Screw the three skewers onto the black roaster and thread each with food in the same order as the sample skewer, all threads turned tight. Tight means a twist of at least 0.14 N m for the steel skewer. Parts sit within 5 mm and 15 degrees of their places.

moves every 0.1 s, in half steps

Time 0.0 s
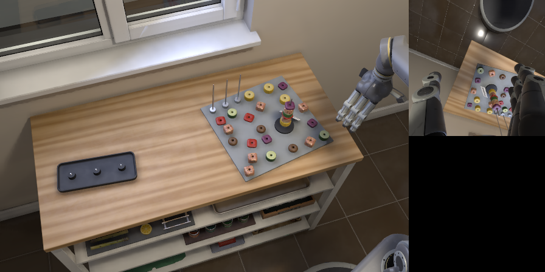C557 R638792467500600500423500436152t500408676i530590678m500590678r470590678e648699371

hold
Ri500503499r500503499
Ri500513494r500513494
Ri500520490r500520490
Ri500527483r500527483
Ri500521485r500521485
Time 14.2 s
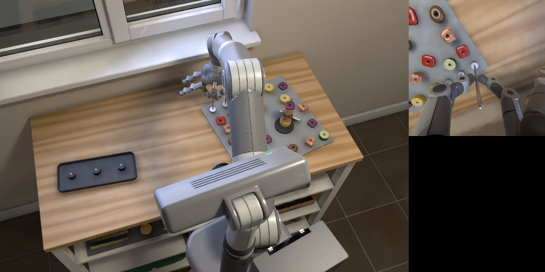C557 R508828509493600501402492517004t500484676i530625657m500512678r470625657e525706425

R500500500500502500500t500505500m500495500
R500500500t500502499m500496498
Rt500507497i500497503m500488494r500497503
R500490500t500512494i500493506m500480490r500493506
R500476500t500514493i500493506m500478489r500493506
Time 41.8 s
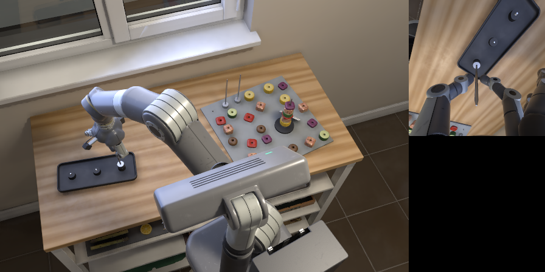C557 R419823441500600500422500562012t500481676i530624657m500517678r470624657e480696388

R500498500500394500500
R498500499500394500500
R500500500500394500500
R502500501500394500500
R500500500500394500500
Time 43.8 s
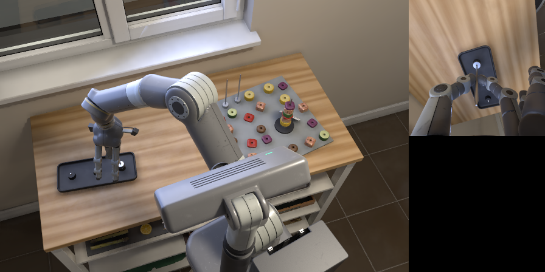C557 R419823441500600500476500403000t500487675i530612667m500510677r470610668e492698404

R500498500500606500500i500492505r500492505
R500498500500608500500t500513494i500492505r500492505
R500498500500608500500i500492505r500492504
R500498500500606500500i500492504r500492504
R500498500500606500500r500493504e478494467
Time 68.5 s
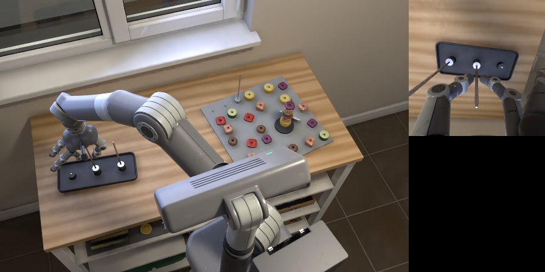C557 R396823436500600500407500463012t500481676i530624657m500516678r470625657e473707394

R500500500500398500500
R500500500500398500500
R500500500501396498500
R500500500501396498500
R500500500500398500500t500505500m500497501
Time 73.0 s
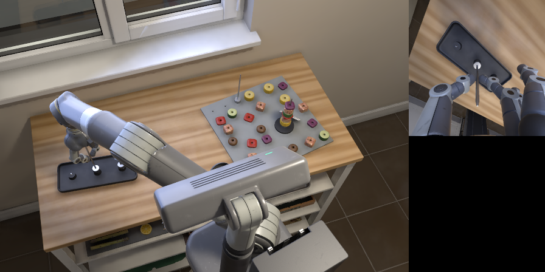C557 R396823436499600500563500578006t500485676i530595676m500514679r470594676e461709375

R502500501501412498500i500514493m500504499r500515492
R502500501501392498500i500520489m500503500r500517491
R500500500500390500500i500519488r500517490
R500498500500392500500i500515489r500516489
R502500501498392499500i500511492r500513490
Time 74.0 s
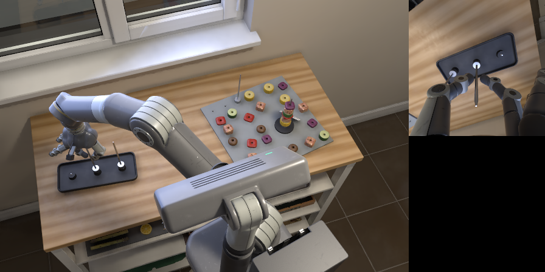C557 R396823436500600500401500511013t500481676i530625657m500517678r470624657e471706391

R500500500500396500500
R500500500498398499500
R502500501498398499500
R502500501500398500500
R501500498500398500500
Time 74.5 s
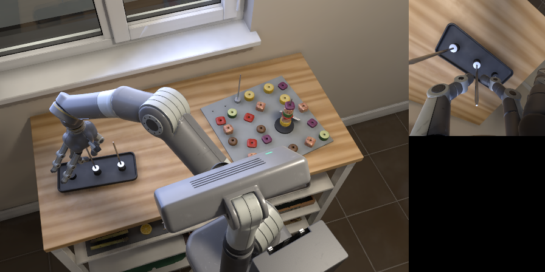C557 R396823436500600500438500422013t500481676i530625657m500517678r470625657e476707399

R501500498500396500500
R500500500500396500500t500502500m500499500
R500500500500398500500t500506500m500495500e508506517
R500500500500398500500
R500500500500422500500t500506500m500494500
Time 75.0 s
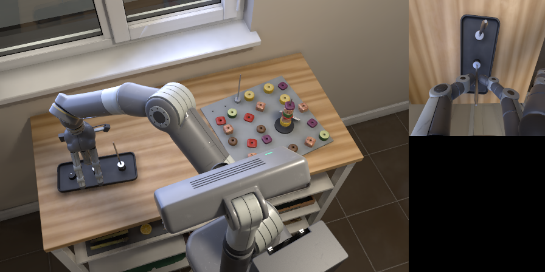C557 R396823436500600500524500403006t500485676i530625657m500514678r470625657e479709405

R500500500500464500500t500500499m500494500
R501500498t500502499m500498499
Rt500507497i500498501m500490495r500497503
Rt500514494i500495505m500483491r500493506
Rt500517492i500493506m500478489r500493506
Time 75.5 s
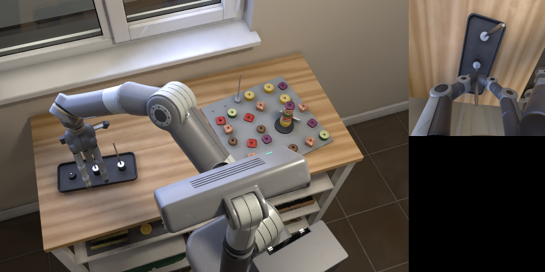C557 R396823436500600500539500408001t500486676i530622659m500510678r470622659e480709405

Ri500492506r500492506
R500498500500524500500i500492506r500492506
R500498500500566500500i500492506r500492506
R501498498500594500500t500515493i500492505r500492505
R502498499500604500500i500492505r500492505
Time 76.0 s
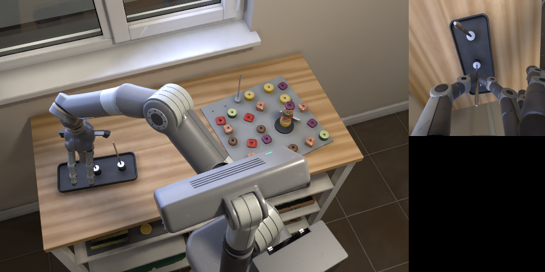C557 R396823436500600500496500400000t500487675i530610668m500510677r470610669e478709403

R501498498500604500500i500492505r500492505
R501498498500602500500i500492505r500492505
R501498498500602500500
R501498498500604500500
R501498498500604500500
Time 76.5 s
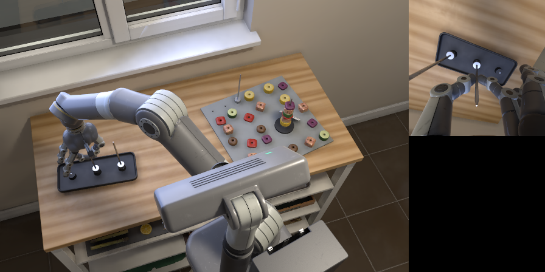C557 R396823436500600500413500450000t500487675i530600675m500510677r470600675e474707397

R501498498500604500500
R501498498500606500500
R501498498500608500500
R501498498500608500500
R501498498500608500500
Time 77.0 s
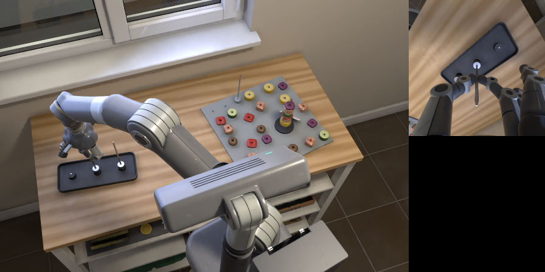C557 R397823436500600500419500559000t500487675i530599675m500510678r470599675e470707390

R501498498500608500500
R501498498500608500500
R501498498500608500500
R501498498500608500500e477506463
R500498500500608500500t500511496m500485493
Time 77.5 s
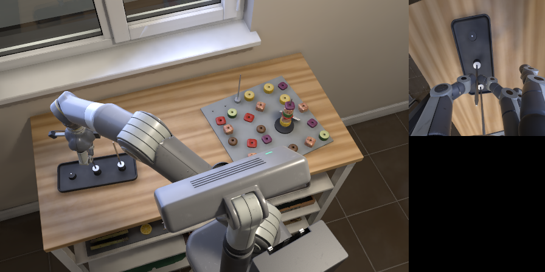C557 R397823436500600500511500599000t500487675i530599675m500510678r470599675e465707381

R500498500501608498500t500503499m500495498
R500498500500598500500t500499500m500501500
R500498500500558500500t500498500m500502500
R500500500500512500500t500497500m500502500
R500500500500454500500t500496499m500503499
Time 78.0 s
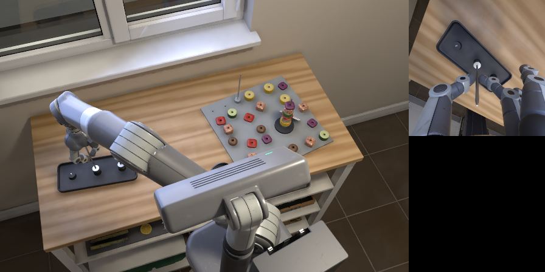C557 R396823436500600500558500581006t500484676i530599675m500514678r470599675e461709375

R502500501500408500500
R502500501500392500500t500498500
R500500500500390500500i500510494m500501500r500510494
R500498500500390500500i500515491m500501501r500518489
R500498500500392500500t500499500i500515490r500518487
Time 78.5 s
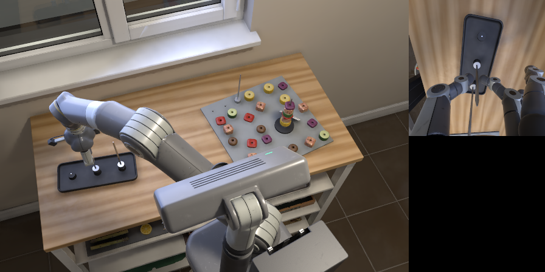C557 R396823436500600500469500595011t500482676i530608670m500516677r470608670e466707383

R500500500500392500500i500511491r500512491
R500500500500392500500r500509492
R500500500500392500500i500507495r500506495
R500498500500392500500r500504496
R500498500500394500500
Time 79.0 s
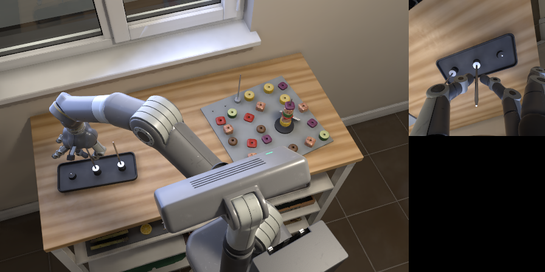C557 R396823436500600500400500509012t500481676i530617664m500517678r470623658e471706391

R500500500498396499500i500505496r500502499
R500502500498398499500i500505496
R500500500500398500500i500505496
R502500501500398500500i500505496
R502500501500398500500
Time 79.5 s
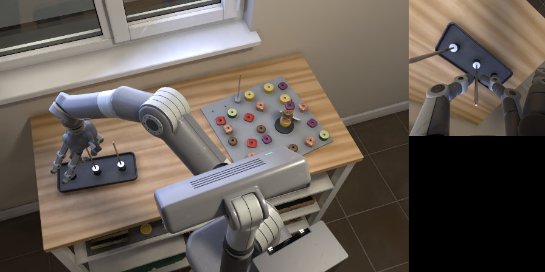C557 R396823436500600500439500420012t500481676i530623658m500517678r470625657e476707399

R500500500500398500500
R500500500500398500500t500501500m500498500
R500500500500396500500t500504500m500495500
R500500500500396500500m500495500
R500500500500426500500t500504500m500495500
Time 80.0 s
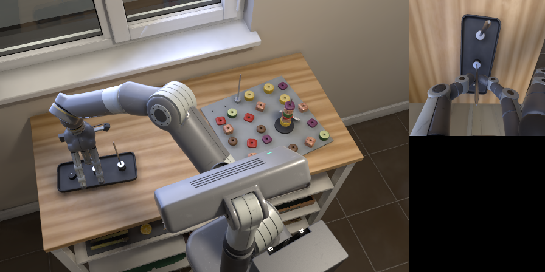C557 R396823436500600500532500405005t500484676i530623659m500512678r470625657e480709406

R500500500500470500500t500504500m500494500
Rt500504500m500499499
Rt500503499m500494497r500499501
R502500501t500508496i500498501m500485493r500496503
Rt500513494i500494505m500477489r500492507
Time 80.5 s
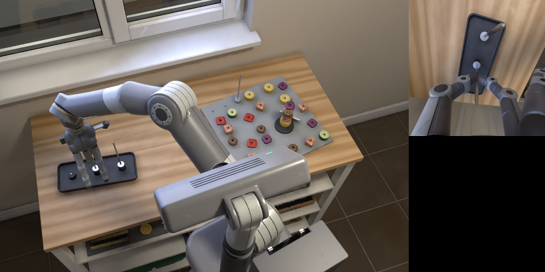C557 R396823436500600500539500408001t500486675i530619662m500510678r470622659e480710406

Rt500513493i500492506m500477488r500493506
Rt500514494i500494505m500477489r500492506
Ri500496503r500492506
Ri500498501r500492506
Rr500492505
